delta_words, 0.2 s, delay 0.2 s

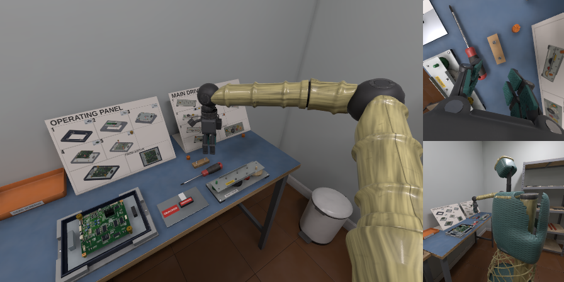R -8 500 662, 1 100 -1, 9 1 100, 56. Base. Head -20 35. Camera 605, 0 58 81, 100 0 0

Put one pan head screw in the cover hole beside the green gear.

R left 11 down 18 away 11 cw 2 tipleft 1 B500500500
